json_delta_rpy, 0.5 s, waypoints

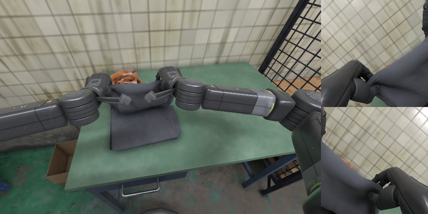R 560 -91 999, 53 8 -85, 84 12 53, 3, tips 18 42 123, 29 59 126, 4 60 127, -13 51 122, -28 52 109. L 551 114 1000, 53 -3 -85, -85 4 -53, 2, tips 16 -43 122, 16 -61 126, 3 -59 126, -13 -54 122, -28 -54 109. Base. Head -9 43. Camera 106 -12 1355, 68 -11 -73, -15 -99 1

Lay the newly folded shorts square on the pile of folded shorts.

{"right": {"position": {"x": -97.2, "y": -8.5, "z": -86.5}, "rotation": {"roll": 0.4, "pitch": -6.3, "yaw": 0.4}, "grip": 0.00, "thumb": {"thumb_x": 2.8, "thumb_y": 32.6, "thumb_z": -18.0}, "index": {"index_x": -9.3, "index_y": -22.5, "index_z": -10.1}, "middle": {"middle_x": 0.8, "middle_y": -15.3, "middle_z": -7.3}, "ring": {"ring_x": 0.2, "ring_y": -0.4, "ring_z": -0.4}, "little": {"little_x": 0.1, "little_y": 0.4, "little_z": 0.0}}, "left": {"position": {"x": -97.6, "y": -8.2, "z": -87.2}, "rotation": {"roll": -0.4, "pitch": -7.1, "yaw": 0.2}, "grip": 0.00, "thumb": {"thumb_x": 3.6, "thumb_y": -29.4, "thumb_z": -16.5}, "index": {"index_x": 4.2, "index_y": 23.3, "index_z": -9.4}, "middle": {"middle_x": 1.8, "middle_y": 12.1, "middle_z": -6.0}, "ring": {"ring_x": 0.4, "ring_y": 0.8, "ring_z": -0.6}, "little": {"little_x": 0.5, "little_y": -0.8, "little_z": 0.0}}, "head": {"pan": 0.2, "tilt": 0.0}}
